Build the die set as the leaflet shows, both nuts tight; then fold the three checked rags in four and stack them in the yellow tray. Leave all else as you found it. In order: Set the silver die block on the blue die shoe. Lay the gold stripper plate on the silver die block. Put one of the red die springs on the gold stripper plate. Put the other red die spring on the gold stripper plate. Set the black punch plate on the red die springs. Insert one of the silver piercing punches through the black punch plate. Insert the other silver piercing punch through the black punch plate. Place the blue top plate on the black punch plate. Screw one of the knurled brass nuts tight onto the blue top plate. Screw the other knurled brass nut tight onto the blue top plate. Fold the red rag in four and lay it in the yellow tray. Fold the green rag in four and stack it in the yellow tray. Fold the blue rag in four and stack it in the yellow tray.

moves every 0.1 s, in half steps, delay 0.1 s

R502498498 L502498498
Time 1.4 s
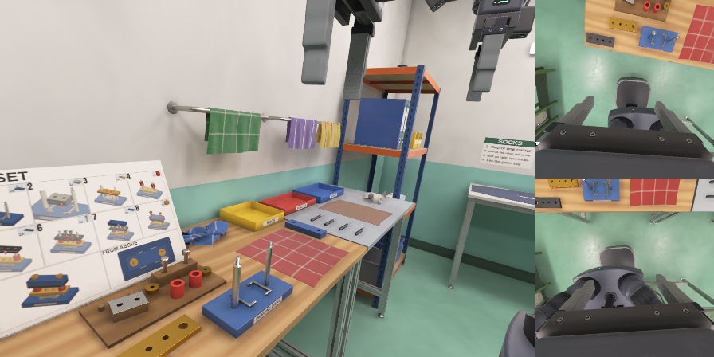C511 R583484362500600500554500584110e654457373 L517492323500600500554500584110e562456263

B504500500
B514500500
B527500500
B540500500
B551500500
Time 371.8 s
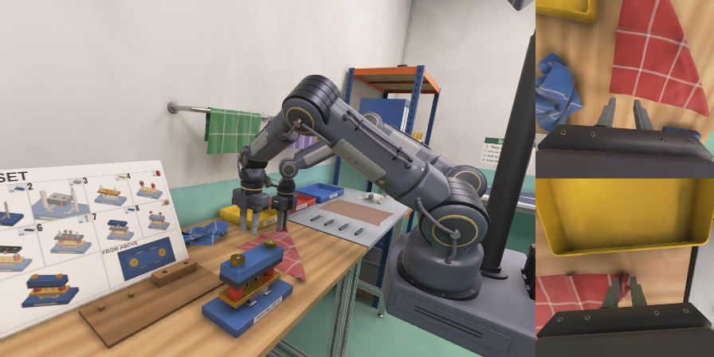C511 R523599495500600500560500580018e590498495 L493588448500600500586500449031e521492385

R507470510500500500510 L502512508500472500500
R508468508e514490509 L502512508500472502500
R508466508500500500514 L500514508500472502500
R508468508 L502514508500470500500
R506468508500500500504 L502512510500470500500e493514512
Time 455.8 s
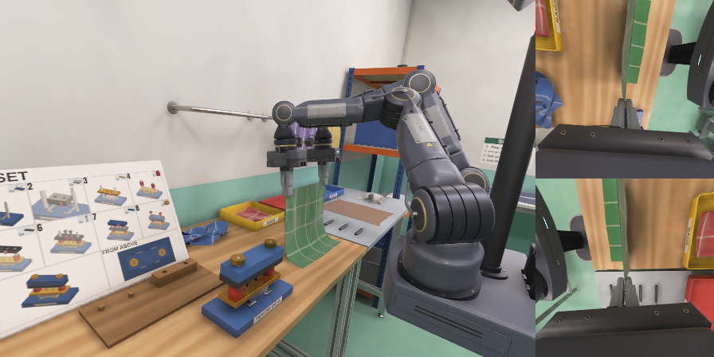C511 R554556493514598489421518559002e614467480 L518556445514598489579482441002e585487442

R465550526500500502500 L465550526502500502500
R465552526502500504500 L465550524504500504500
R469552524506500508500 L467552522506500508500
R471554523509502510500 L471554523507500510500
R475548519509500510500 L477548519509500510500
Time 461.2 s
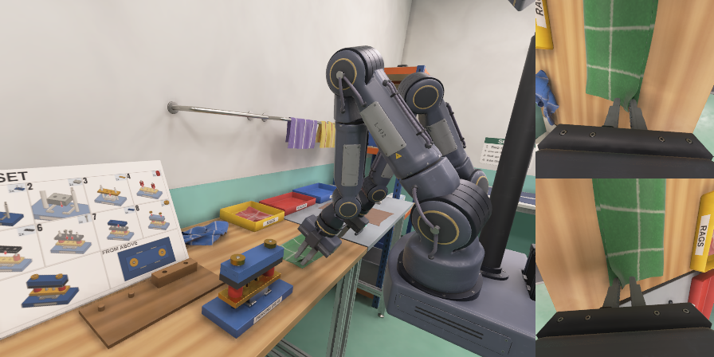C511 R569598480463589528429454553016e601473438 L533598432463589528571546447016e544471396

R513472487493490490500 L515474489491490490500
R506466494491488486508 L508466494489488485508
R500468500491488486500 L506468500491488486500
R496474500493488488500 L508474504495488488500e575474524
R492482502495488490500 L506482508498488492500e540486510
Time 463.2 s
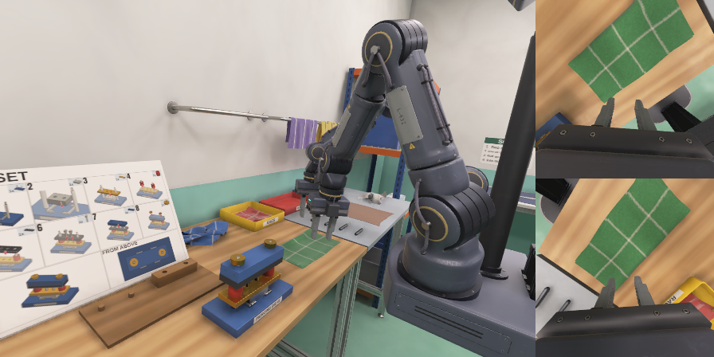C511 R542582482500600494402499479037e604477489 L548583440496600506598502521036e558461391

R477506485500466498500 L513504519502466496503
R479504481500466500500 L513506521500466496500
R479506481500466500504 L511506523500466498500
R481508481500466500500 L511506521500468500500
R483508479500466500500 L511506523500466500503
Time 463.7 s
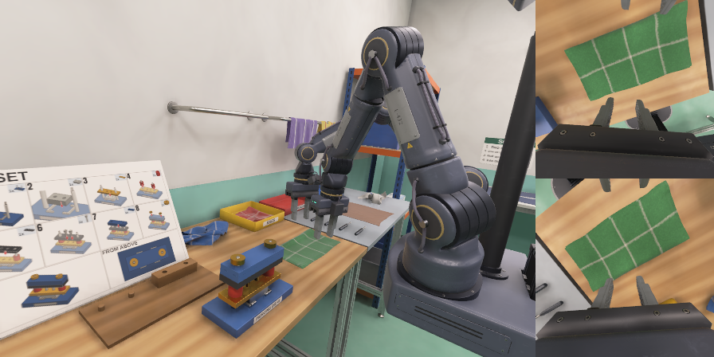C511 R535584478503600494414500449041e598483489 L551585445497600506586500551039e561462398

R483508477500466500500 L511506523500466500500
R481506479500466500500 L509508520500466500500
R483506481500468500500 L509506520500470502500
R487506483500474502503 L509506516500474500500
R491504488500482502500 L505504512502482500500
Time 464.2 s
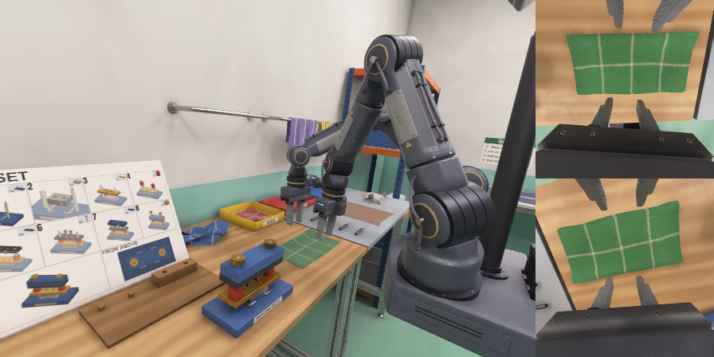C511 R530587473505600496435500424041e593488487 L553587452495600504565500576042e566463406

R495502490500488500500 L504502508502488500503
R498500494500494500500 L504500502500494500500
hold
hold
hold
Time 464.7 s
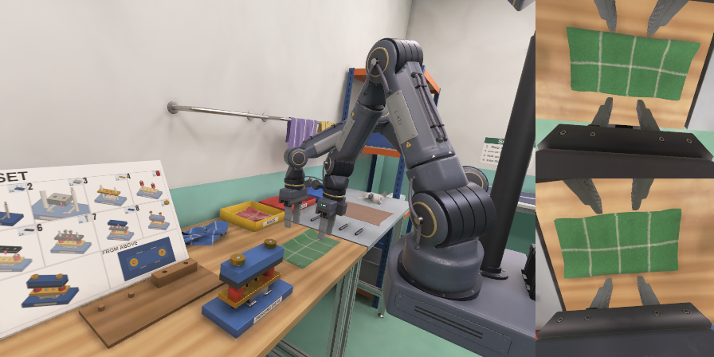C511 R529587471505600496439500420044e592489487 L554587453495600504560500580045e567464408

hold
R502508500 L502508500
R502518500502498502500 L502518498
R502530500 L502530498498500500500
R502538498502500502500 L502538498498500498500
R502544498502500502500 L502542498498500498500
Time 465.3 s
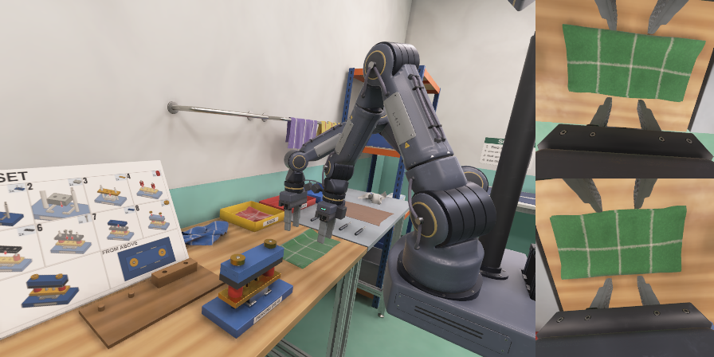C511 R529592472504600497440500420044e591491487 L554592453495600503560500580045e565467413

R502542498502500502500 L502542498498500498500
R504530500502500502500 L502530498
R504518500 L502518498
R502506498
hold
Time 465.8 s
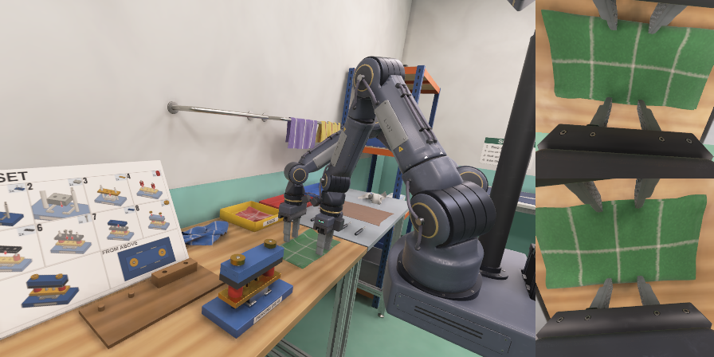C511 R529601471503600498440500420044e588494487 L554601453497600502560500580045e564471419

hold
hold
R500500500 L502502500
R500506500 L502506500
R502510498 L502508500
R502508498 L500506498
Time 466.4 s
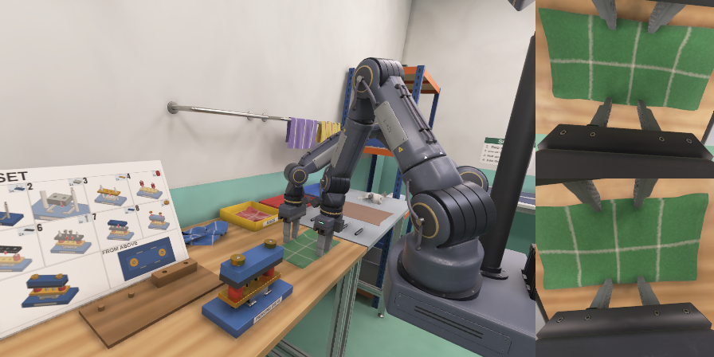C511 R529602471503600498440500420044e588495487 L554601453497600502560500580045e564472420

R502506500 L500504498500500500497
L502504498
R502506500500500500494 L502504500500500500493
hold
R502504500
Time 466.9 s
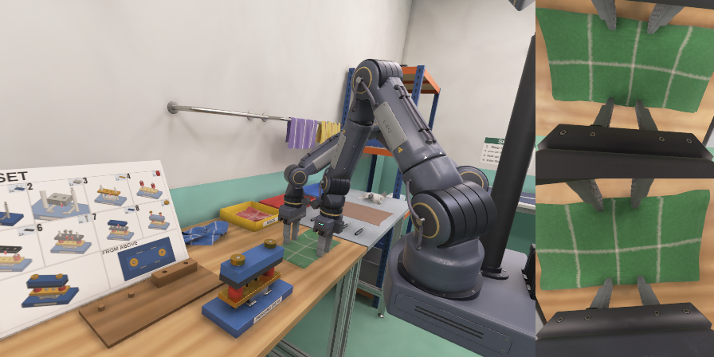C511 R529602471503600498440500420044e588495487 L554602453497600503560500580038e563472420

hold
hold
L500502498
R502504500500500500494 L500502498500500500494
hold
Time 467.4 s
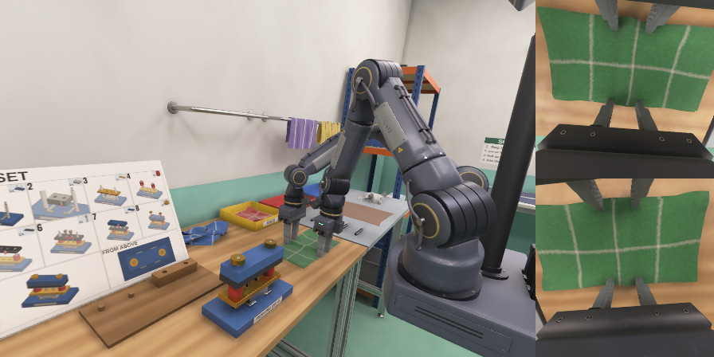C511 R529602471503600498440500420033e588495487 L554602453497600503560500580038e563472420

hold
hold
L502504498
hold
R502504498502500500495 L502504498498500500494
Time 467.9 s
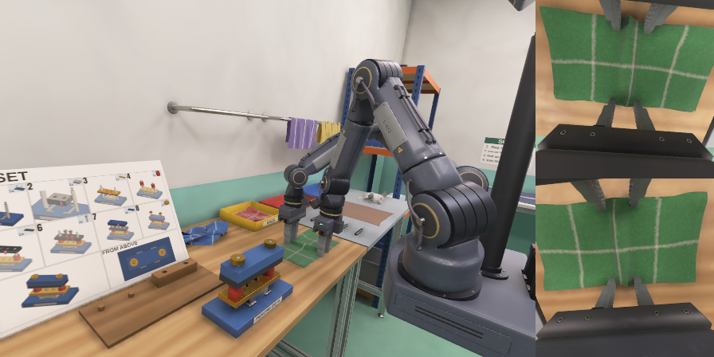C511 R529602471503600498440500420033e588495487 L554602453497600503560500580033e563472420

L502502498
hold
L502504498
R504504500500500500500
hold
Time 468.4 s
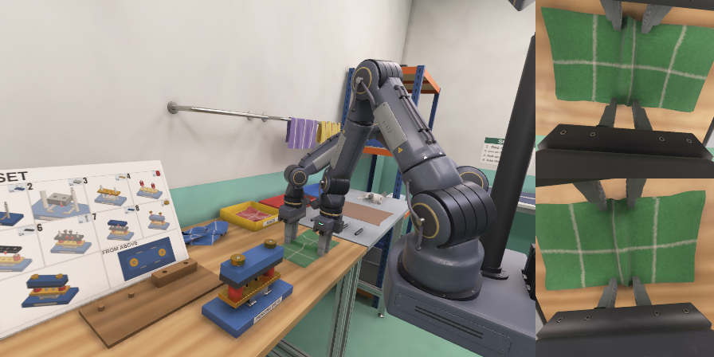C511 R529602471503600498440500420028e588495487 L554602453497600502560500580027e563472420

R502504500500500500494 L502504498500500500495
hold
L500502498500500500495
hold
L502504498
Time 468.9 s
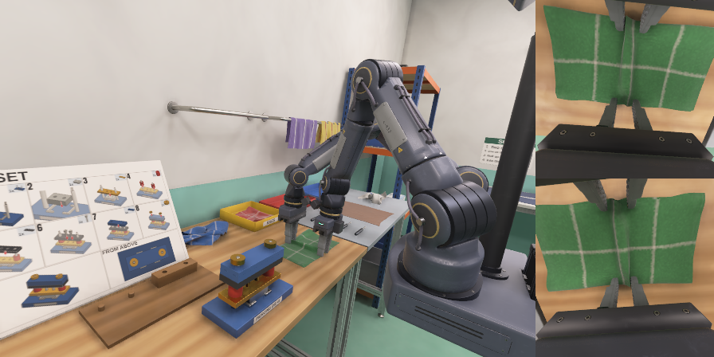C511 R529602471502600498440500420022e588495487 L554602453497600502560500580023e563472420

hold
R502506500500500500494 L502504498500500500494
R502504500
L502502498
hold
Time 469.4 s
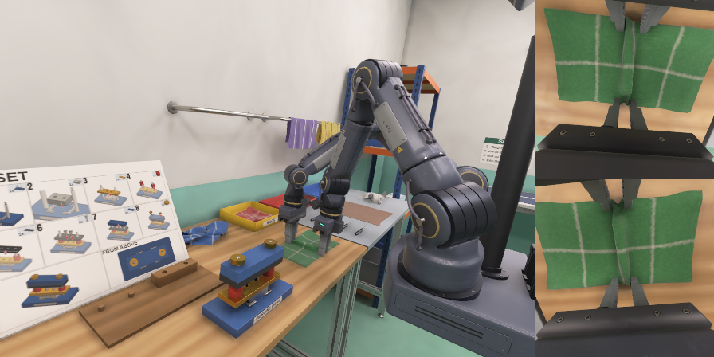C511 R529602471503600498440500420021e588495487 L554602453497600503560500580017e563472420

L502504498
hold
R502504500500500500494 L502504498500500500494
hold
hold
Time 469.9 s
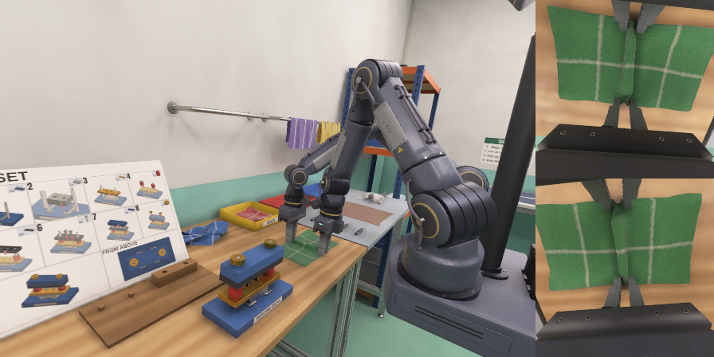C511 R529602471503600498440500420013e588495487 L554602453497600503560500580017e563472420

L502502498
hold
L502504498
R502504500500500500495 L502504498498500500497
L502504498498500500504
hold
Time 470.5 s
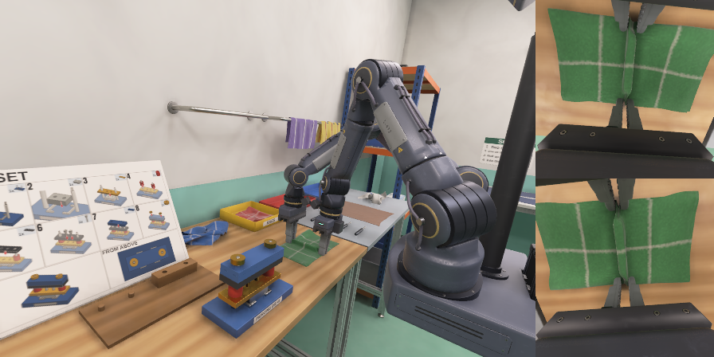C511 R529602471503600498440500420013e588495487 L554602453496600502560500580006e564472420

L502504498500500498490
hold
R500498500 L500500500500500500505
hold
L502500498
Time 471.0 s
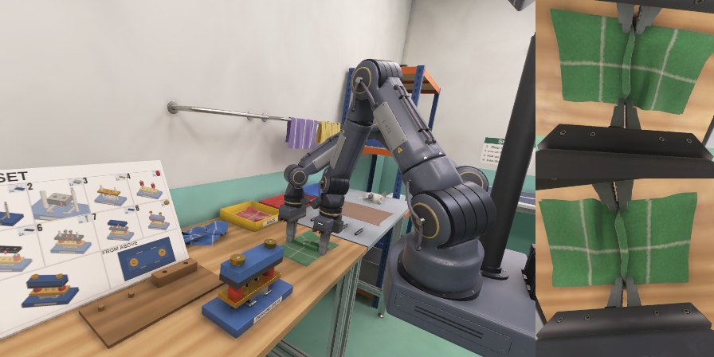C511 R529602471503600498440500420007e588495487 L554602453497600502560500580006e563472420

hold
R502500498
R502500498500500500495 L502500498500500500495
R502494500 L504494498
R502486500 L504486498
R502474498 L502476498
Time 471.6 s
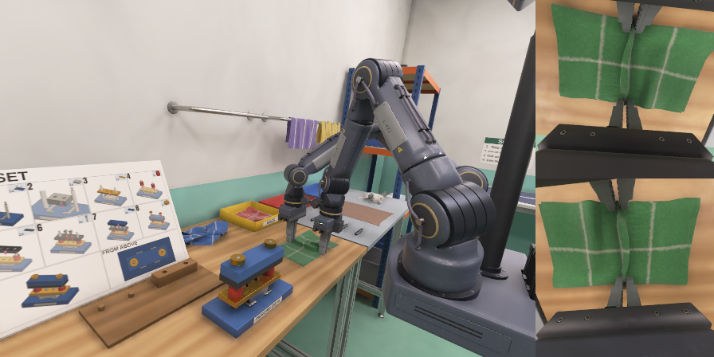C511 R529601471503600498440500420006e588494487 L554601453497600502560500580004e564471419

R502466498 L502466498
R500460498500500498500 L504462498502500502500
R502460498 L504460498
R502466498 L504468498
R500478500 L502480498
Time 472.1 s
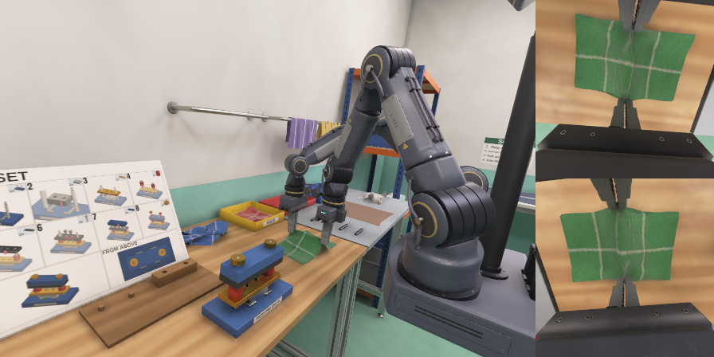C511 R530591471504600497440500420003e591490487 L554591452496600503560500580003e566466411

R500490500 L502490500
hold
hold
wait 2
R502484500500502500500 L502486498
R502468500 L500468498
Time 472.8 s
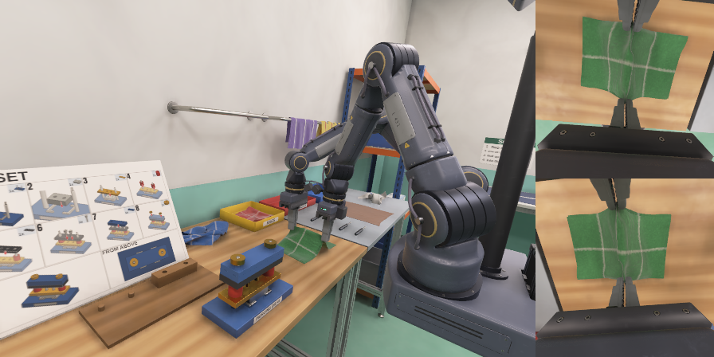C511 R530590471504600497440500420003e592489487 L555590452496600503560500580003e567465410

R500452498 L502452498500502500500
R500442500498502500500 L500442500
R500434510498508502500 L492434506498510502500
R499436520498518502500 L482434509498520504500
R499444528496526504500 L471444515498526506500
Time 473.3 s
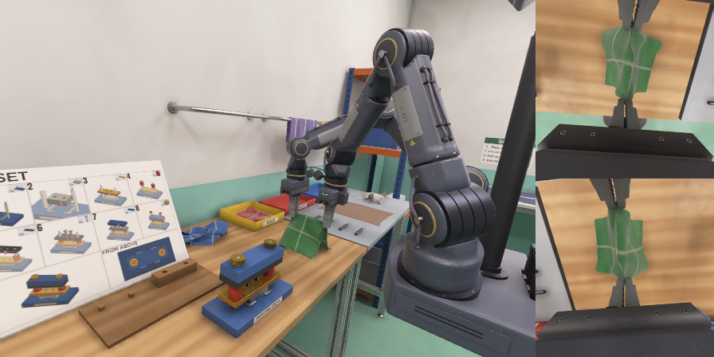C511 R529576473503600496436499423003e598483488 L553575453495600503565501576003e568459398

R496454534496532506500 L465456518498532508500
R496466538496534506500 L463466520496536508500
R496472538496536506500 L463472520496536508500
R496474538496536506500 L463476522498534508500
R496476538496536506500 L463476522498534508500
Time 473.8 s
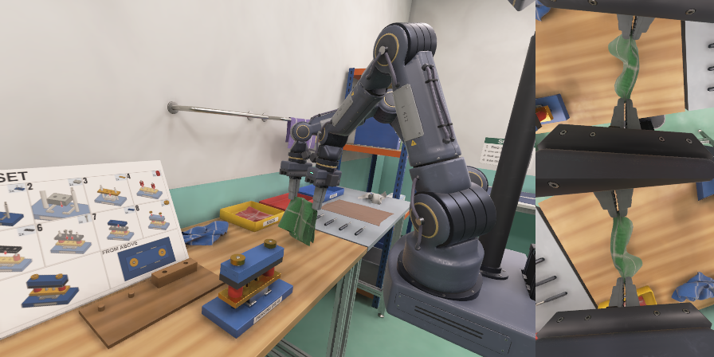C511 R528565482496600492416492446003e604479491 L543565459490599502584508553003e565460396

R496478538496536506500 L463478520498536508500
R496480538498534508500 L465478520498536508500
R496480536498534508500 L463480522500536508500
R496482534498534508500 L463482524500534508500
R496484534498534510500 L461484526500534510500
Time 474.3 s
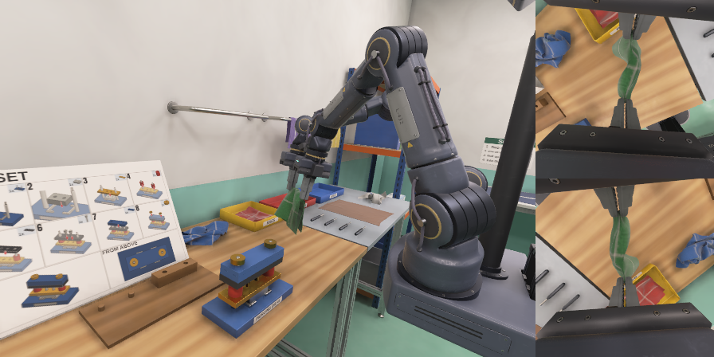C511 R526560493487599491404485477003e609477493 L533560465484599505596515522003e561462397

R496486532500534510500 L463486526499534512500
R497486530500536510500 L463488528501536512500
R497490528501534512500 L462490530503536512500
R495492528501532514500 L462492530503534512500
R497492526501532512500 L464494532503532514500
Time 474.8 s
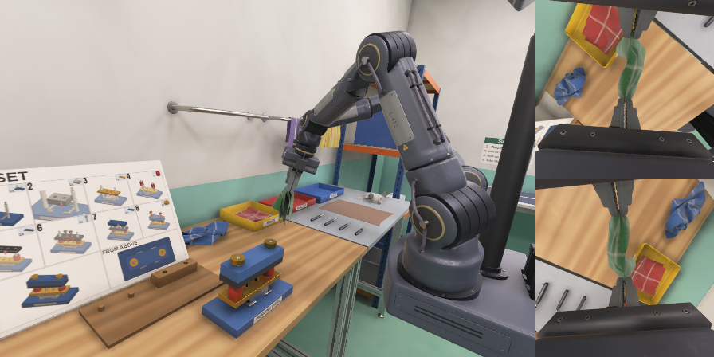C511 R525557501475597497403475508003e613473493 L522557473477596512596525490003e557464399

R497492526503534514500 L462494534505532514500
R497496524503532514500 L462496534507532514500
R495496524503532514500 L462496534507534514500
R493496526505532514500 L462496534505534514500
R491496530505532516500 L458496538507532516500
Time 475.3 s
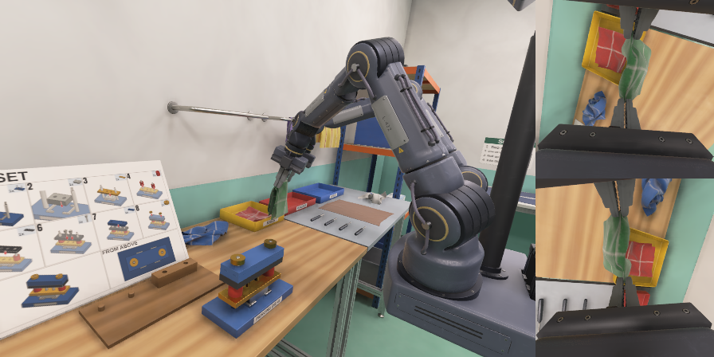C511 R523556510462592511416461538003e615470489 L510556483469592526583539461002e552468401

R486496533507530518500 L456498542509530518500
R480498541509526520500 L454496548511524521500
R470498545511522523500 L449496550513518523500
R464498544513512521500 L452498546513512521500
R464496538513504519500 L460498538513504517500
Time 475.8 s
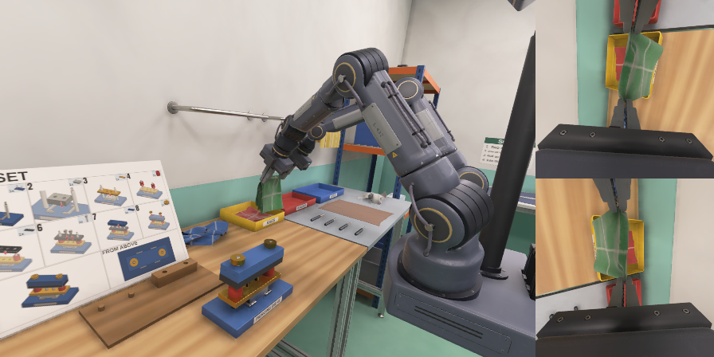C511 R517556520451583526433445551003e612470485 L498555495461583540566555449002e547473406

R473498529511500515500 L473498529511500515500
R483498519508500508500 L483496519507500510500
R494498508504500504500 L492496508
R498498502
hold
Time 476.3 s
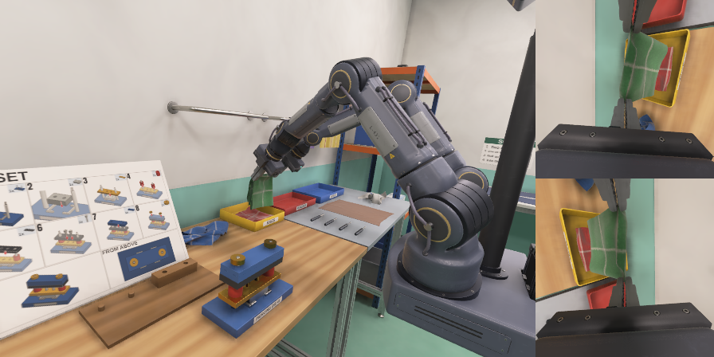C511 R511556526444577531439436547003e609472485 L492555501455576546560564453002e548475410

hold
hold
hold
hold
hold
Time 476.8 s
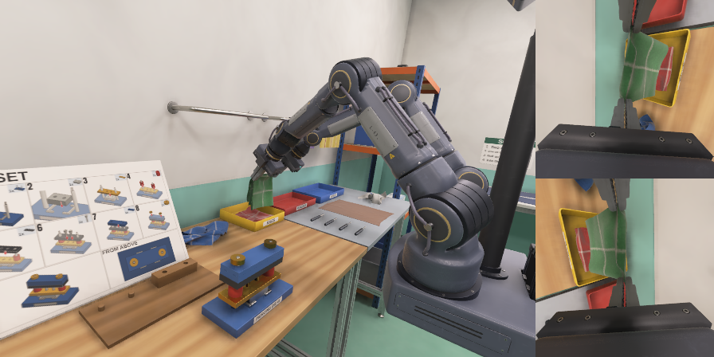C511 R511555526444577531439436547003e609472485 L492555501455576546561564453002e548475410

hold
hold
hold
hold
hold
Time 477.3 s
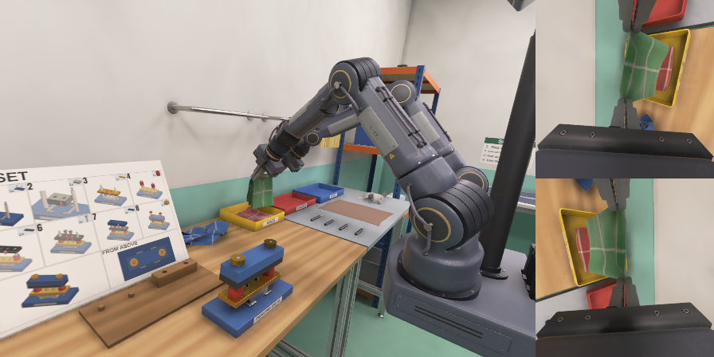C511 R511555526444577531439436547003e609472485 L492555501455576546561564453002e548475410

R494502506502502502500 L492502506502498502500
R481506515504502506500 L481506515504498506500
R469510522508500508500 L469512522506500508500
R463514528509500510500 L463514526507500510500
R458518532509500512500 L454518530509498512500
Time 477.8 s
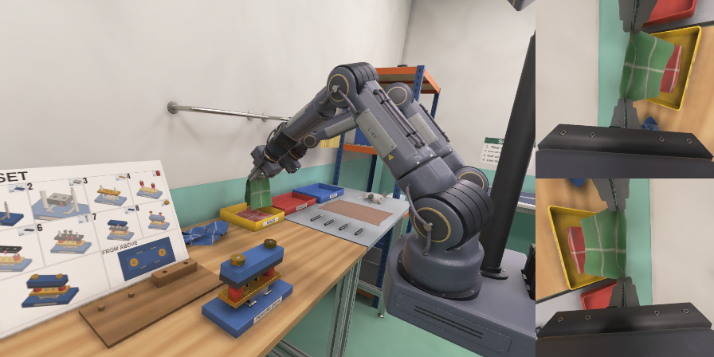C511 R504558530440572535443431544003e603476485 L486558505451572548558569456002e547479415

R456520536509500512500 L454522534511498513500
R456522536509500512500 L454524534509500512500
R456522534509500512500 L454522534509500512500
R460518530509502510500 L458518530509500510500
R467512526508502508500 L465512526507500510500
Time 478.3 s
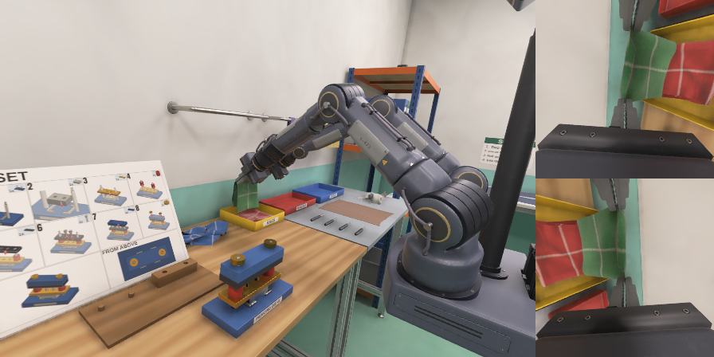C511 R493564539433563540450423539003e593488487 L474564514444563553551577462002e545490425

R475506519506500508500 L473506517506500508500
R485502513504500506500 L485502511504500506500
R494500506 L494500504
hold
hold
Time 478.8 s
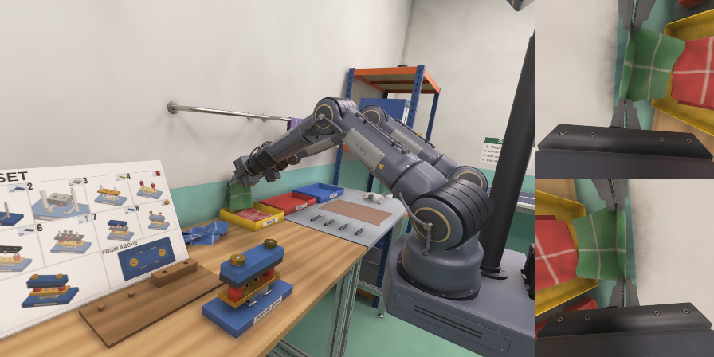C511 R488565543431559542453419536003e590492487 L469565518441558556547581465002e544494429

hold
hold
hold
hold
hold
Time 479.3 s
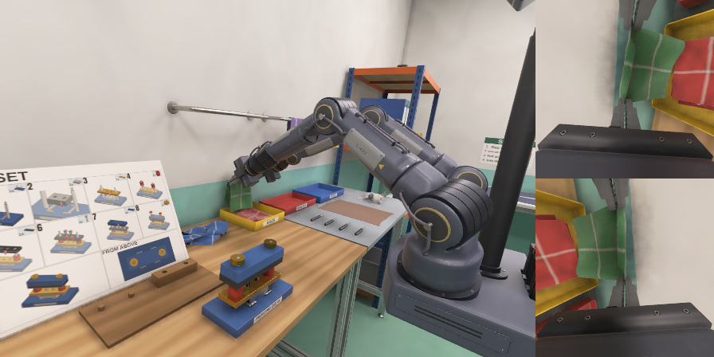C511 R488565543431559542453419536003e590492487 L469565518441558556547581464002e544494429

hold
R510502493498500498500 L508502492498500496500
R519506485496500494500 L517508485496500494500
R527510477495500490500 L527512477493500490500
R533516474491500488500 L535516474489500487500
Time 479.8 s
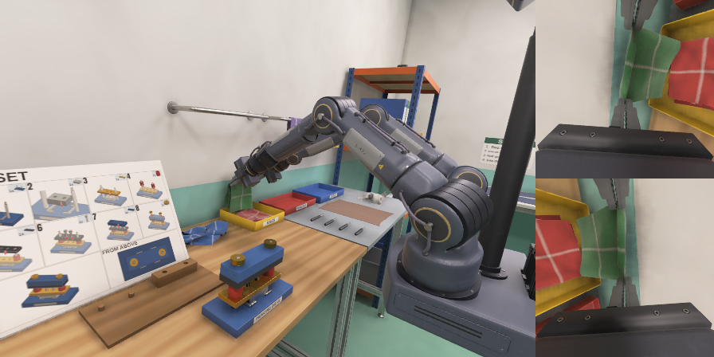C511 R490567541433562541451421538003e591490487 L471567516443562554549579463002e543492426

R540524470489498483500 L538522470487500485500
R540526470487498481500 L540526470487500483500
R535526472487500483500 L537526472487500481500
R529524477489502487500e506498506 L531524476489500485500
R523518483493500490500e502502504 L523518481493500490500
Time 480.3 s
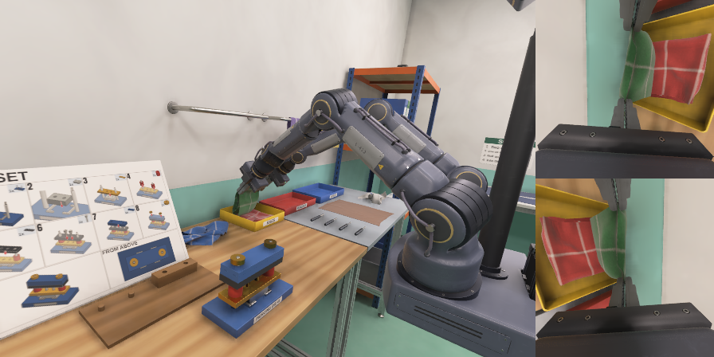C511 R499573534442575533440434545003e596487490 L480573509453575546560566455002e540490421

R517512489494500492500e502504506 L515512489494500492500
R508504494e500504506 L508504494
Re498504502
R502498498 L502498498
hold
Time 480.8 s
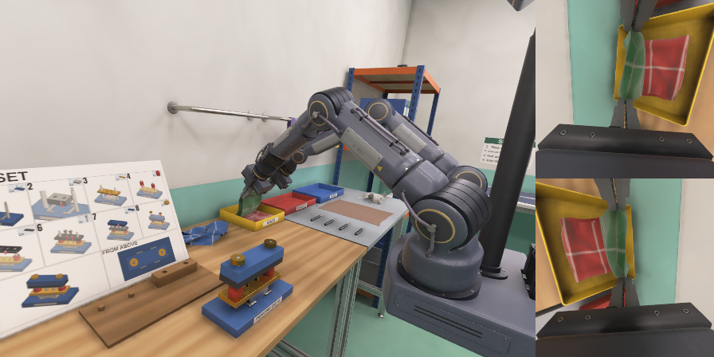C511 R502576532446578531437438547003e596487491 L483576507457579544563561452002e539490420

hold
hold
R508506494496500496500 L508506494498500498500
R515514489494500492500 L515514489494500494500
R521520483491500490500 L521520483491500488500
R527526479489500485500 L527526477489500485500
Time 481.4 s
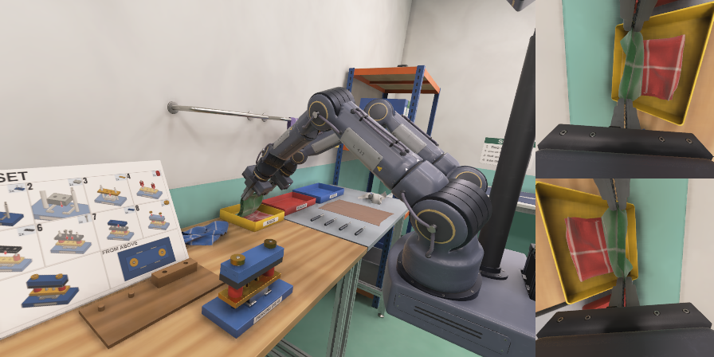C511 R504578531449581528435442549003e596487492 L485578506459581542565558451002e538491419

R531532478487500481500 L529532475487500483500
R531536476483500481500 L531538478485500481500
R527540479483500479500 L527540479483500479500
R523544483483500479500 L525542481483500477500
R519540485485500481500 L519540483485500479500
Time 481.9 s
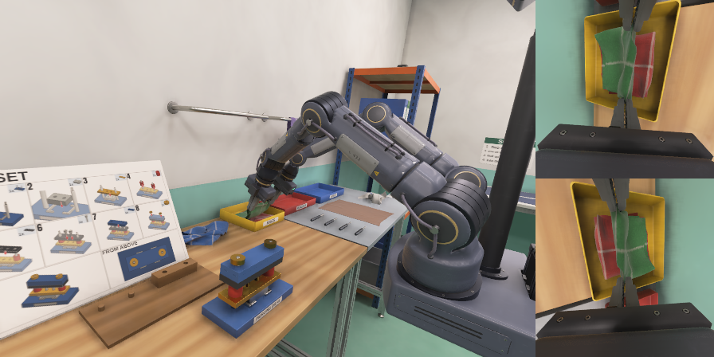C511 R511588525464592516426462556003e596493497 L492588500474592530573539444002e533497419

R517532487487500483500 L515534487489500483500
R512522491491500488500 L510524491491500490500
R508514494494500492500 L508514494494500494500
R506508496 L506506496496500496500
hold
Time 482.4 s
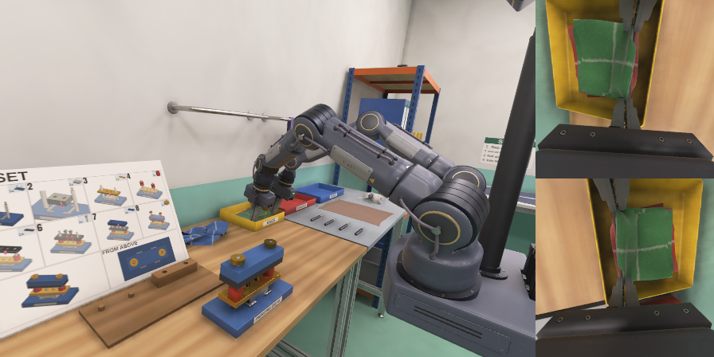C511 R514595523475597507423476559003e593498499 L495595498486596522577525441002e531503421

hold
hold
R500498500500500500511 L500498498500500500512
hold
R502498498
hold
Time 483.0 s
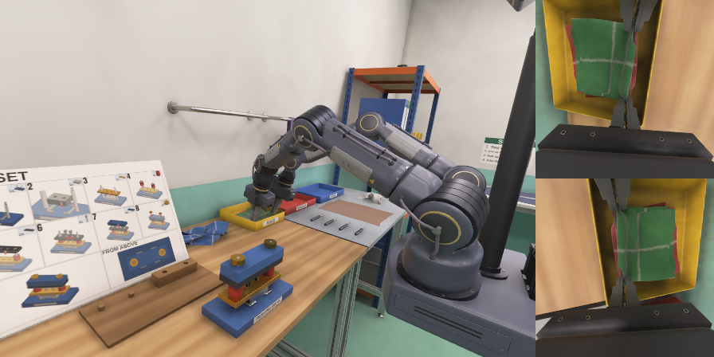C511 R514595523475597507423476559013e593498499 L495595498486597522577524441002e531503421

hold
hold
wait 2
R506488494500500498500 L508486494
R510476491 L514472491498502500500
R508458490500502500500 L507452488498500500500
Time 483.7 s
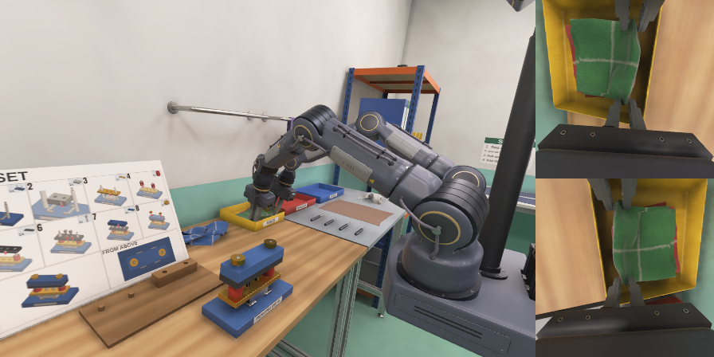C511 R515594522476597507422477559014e594496498 L496593497486597521577524441014e532500420

R502446490498506502500 L495442486500496500500
R491446478496514502500 L474448469498490502500
R484454463494520500503 L456466450496486502503
R478466459492524500500 L445478439494484500500
R478476459490528502504 L441482437494482500504
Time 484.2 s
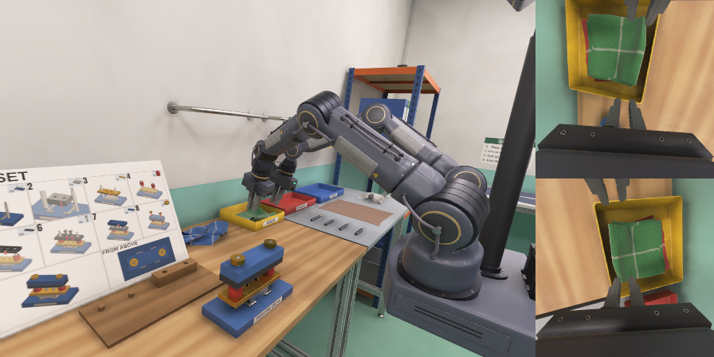C511 R513581516476597507430478568014e595490493 L490582489484597518581523447014e531494413

R478484457488528501500 L441486439494482500500
R478486459488526501500 L443490441494484500500
R478492457486526501500 L439498445496484498500
R478496461484524501500 L436504449498482496500
R478498461484524503500 L436508451498484494500
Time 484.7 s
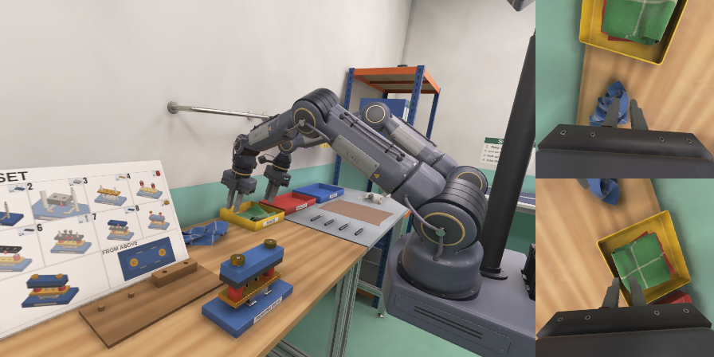C511 R506578505477597501450487586018e591491488 L473580473483598511589519460018e526496407

R478498463484522503500 L438508453498484494500
R480496465486520501500 L442508457500486496500
R483498471488518501503 L452506464500488496503
R489498479490514502500 L467504472500492496500
R495498488494508502500 L481502483500494498500
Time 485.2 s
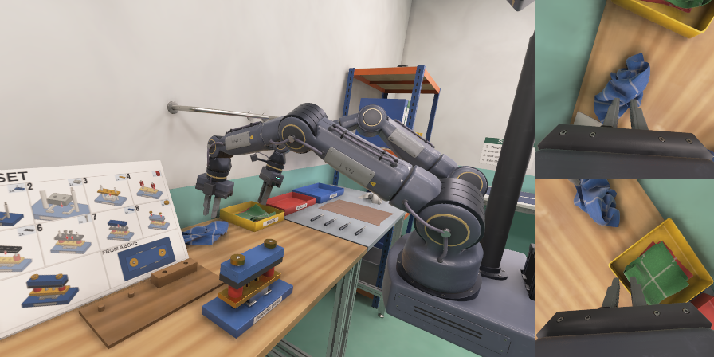C511 R500578496475596493468498595018e588494486 L457582462488599508595514472018e521505405

R498500494 L492500494
hold
hold
R504498500
hold
hold
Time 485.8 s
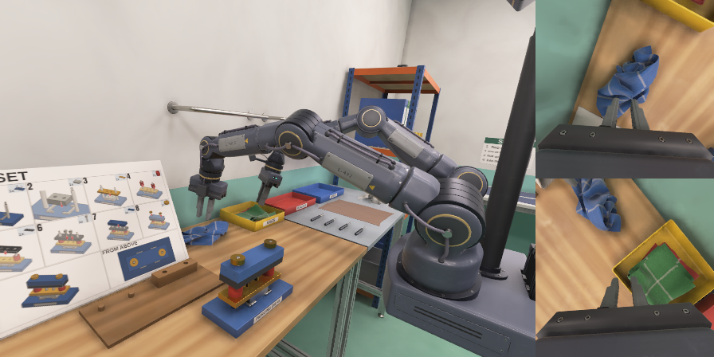C511 R500578495474596492470500595021e588494485 L455583460488599508595514473021e520507405

L502498498
hold
hold
R504498500
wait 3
L502504502498500498500
L500512502496502496500
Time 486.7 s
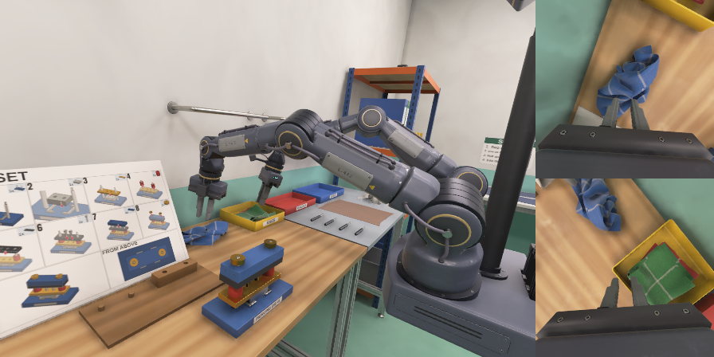C511 R500578495474596492470500595021e588494486 L455583460488599508595514473021e520508406

L498520504494502494500
L496524504494502494500
L496530506494504494500
L498534504496502494500
L500536502496500496500
